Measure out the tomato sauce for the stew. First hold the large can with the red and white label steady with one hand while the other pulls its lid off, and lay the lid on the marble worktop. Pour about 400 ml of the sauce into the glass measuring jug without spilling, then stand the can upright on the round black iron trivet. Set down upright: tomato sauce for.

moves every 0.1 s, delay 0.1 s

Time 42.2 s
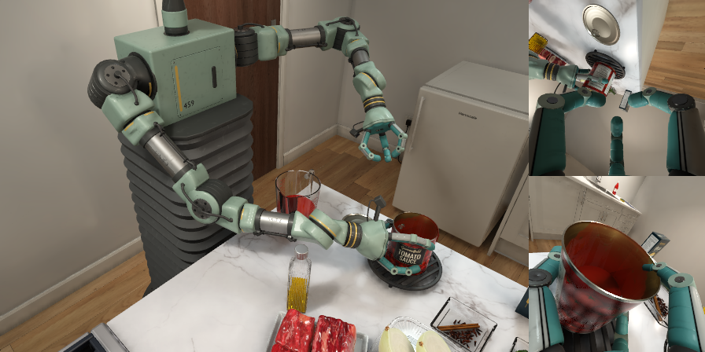C535 R589672420597524501501501400101t500418645i536530648m466532648e465657443 L584653484516564425539566565035t500526632i522488633m478487633e564598596

hold
hold
hold
hold
hold
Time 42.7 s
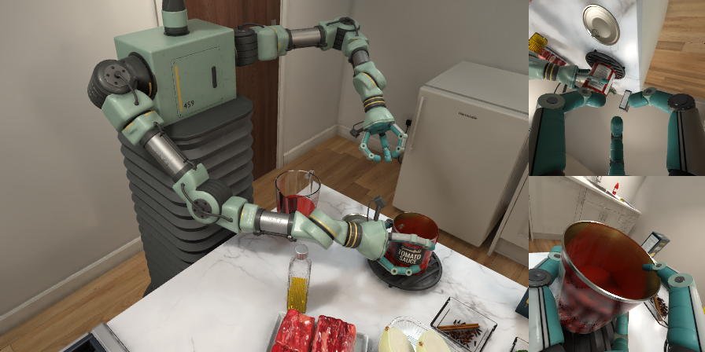C535 R589672420597524501501501400101t500418645i536530648m466532648e465657443 L584653484515564425539566565035t500526632i522488633m478487633e564598596

hold
hold
hold
hold
hold
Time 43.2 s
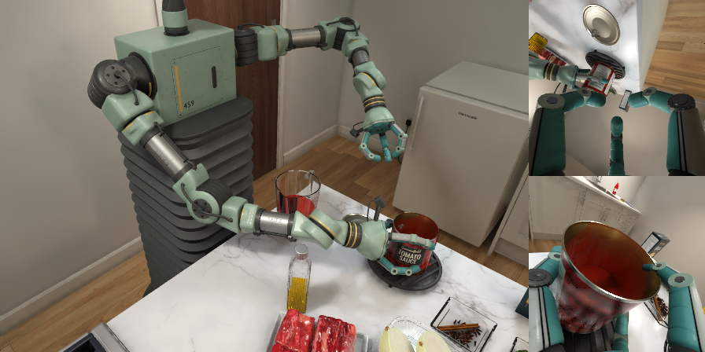C535 R589672420597524501501501400101t500418645i536530648m466532648e465657443 L584653484515564425539566565035t500526632i522488633m478487633e564598596

hold
hold
hold
hold
hold
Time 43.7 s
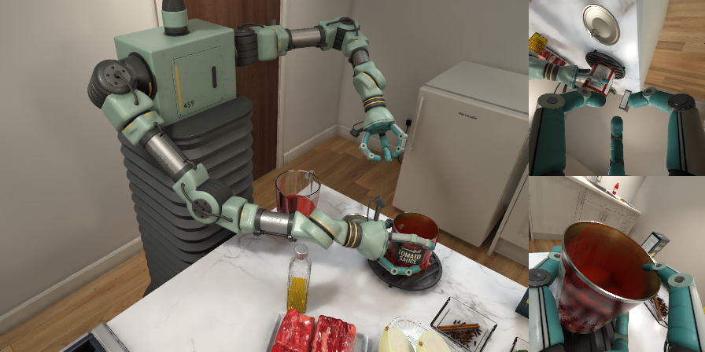C535 R589672420597524501501501400101t500418645i536530648m466532648e465657443 L584653484515564425539566565035t500526632i522488633m478487633e564598596

hold
hold
hold
hold
hold
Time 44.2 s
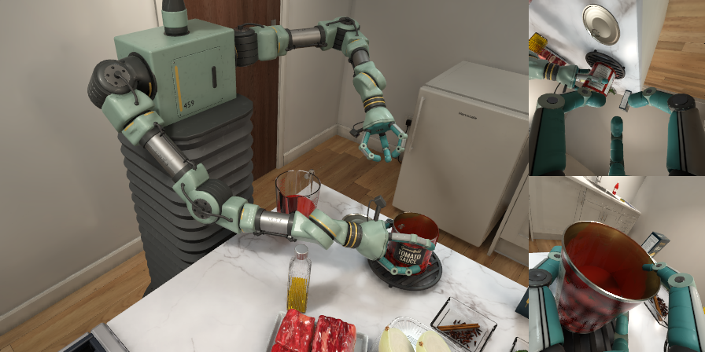C535 R589672420597524501501501400101t500418645i536530648m466532648e465657443 L584653484515564425539566565035t500526632i522488633m478487633e564598596

hold
hold
hold
hold
hold
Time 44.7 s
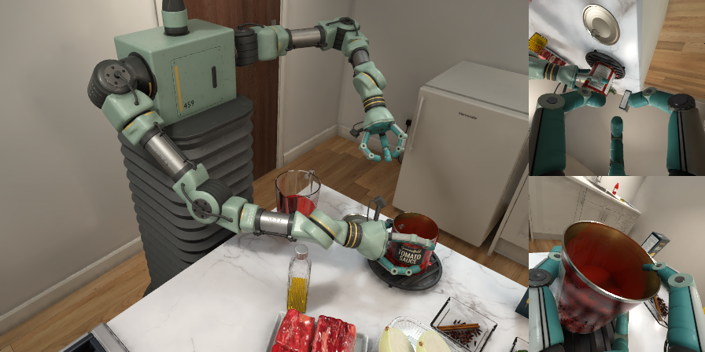C535 R589672420597524501501501400101t500418645i536530648m466532648e465657443 L584653484515564425539566565035t500526632i522488633m478487633e564598596

hold
hold
hold
hold
hold
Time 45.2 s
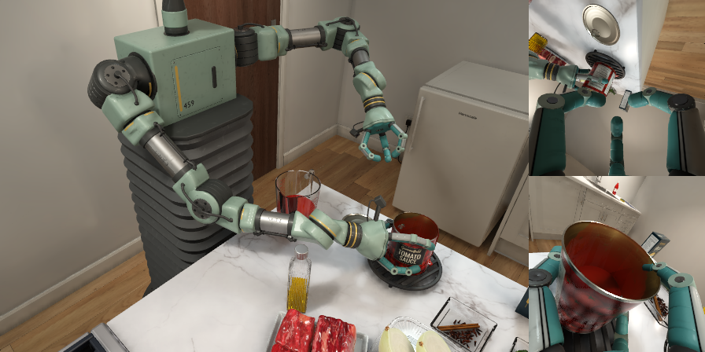C535 R589672420597524501501501400101t500418645i536530648m466532648e465657443 L584653484515564425539566565035t500526632i522488633m478487633e564598596

hold
hold
hold
hold
hold
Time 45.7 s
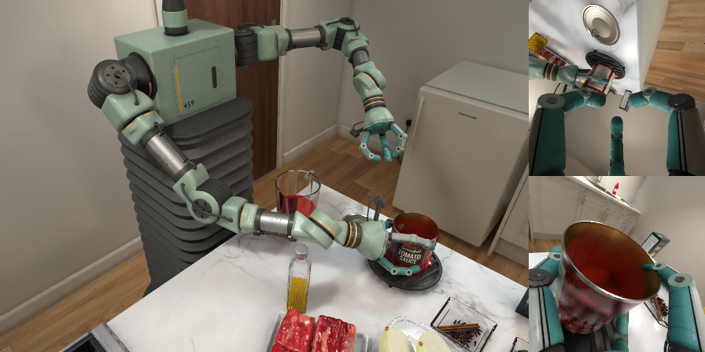C535 R589672420597524501501501400101t500418645i536530648m466532648e465657443 L584653484515564425539566565035t500526632i522488633m478487633e564598596

R498499501
R497495501
R493487502
R486479502
R472478504500499500500
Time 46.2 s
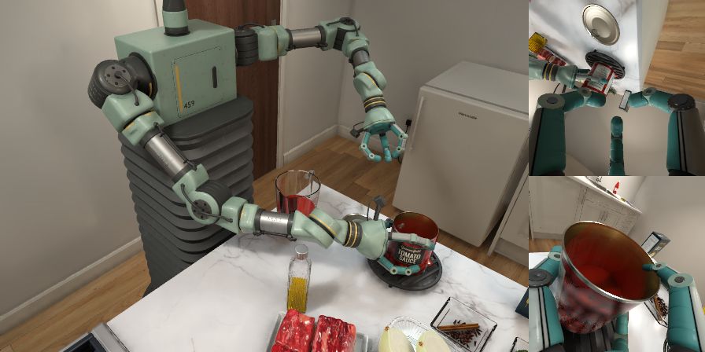C535 R589672420597525501501501400101t500418645i536530648m466532648e465658443 L584653484515564425539566565035t500526632i522488633m478487633e564598596

R456483505500497499500
R444491507
R439495507500496499500e449531493
R438496508500496500500e449529495
R439498508500496500500e449525495
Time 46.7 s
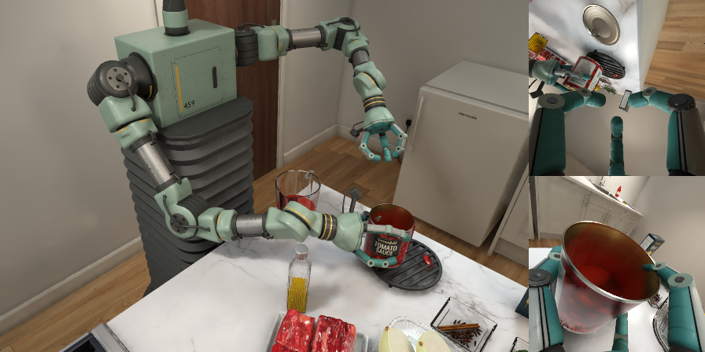C535 R572667422597525504504501400101t500418645i536530648m466532648e451667441 L584653484515564425539566565035t500526632i522488633m478487633e564598596

R443503507
R450509506501497500500
R463515505
R475519503
R486520502
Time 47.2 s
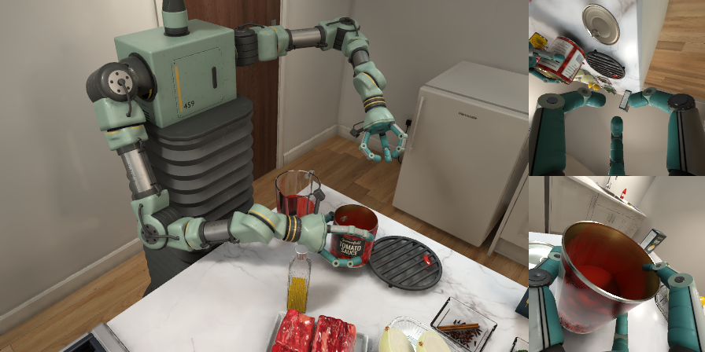C535 R554670424597525507507501400101t500418645i536530648m466532648e433676439 L584653484515564425539566565035t500526632i522488633m478487633e564598596

R492519501
R495515501
R496510500
hold
R497501500
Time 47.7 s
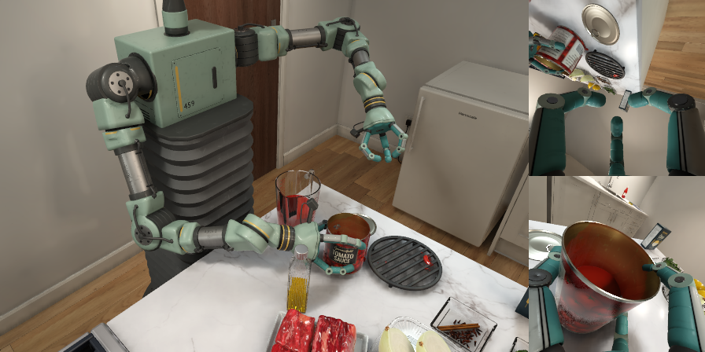C535 R551677424597525508508502400101t500418645i536530648m466532648e428678440 L584653484515564425539566565035t500526632i522488633m478487633e564598596

R498501500500500500500
hold
hold
hold
hold
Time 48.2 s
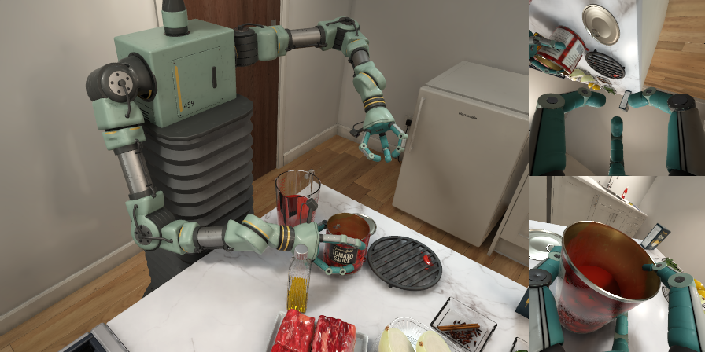C535 R551677424597524508508501400101t500418645i536530648m466532648e428678440 L584653484515564425539566565035t500526632i522488633m478487633e564598596

hold
hold
hold
hold
hold
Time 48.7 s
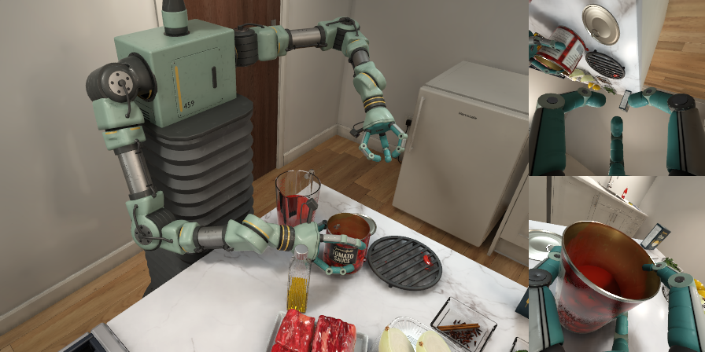C535 R551677424597524508508502400101t500418645i536530648m466532648e428678440 L584653484515564425539566565035t500526632i522488633m478487633e564598596

hold
hold
Rt500518506i496487499m500492500
Rt500486495i513507500m487507500
Rt500478488i518510498m481510498
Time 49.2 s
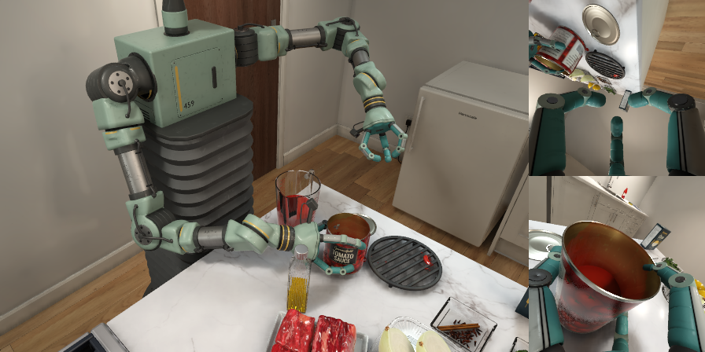C535 R551677424597524508508502400102t500418645i536530648m466533648e428678440 L584653484515564425539566565035t500526632i522488633m478487633e564598596

Rt500475484i522510497m477508497
Rt500480485i509501498m492499499
Ri497492500m503491500
Rt500492493i492490501m507489501
Rt500495495i493492500m505491500
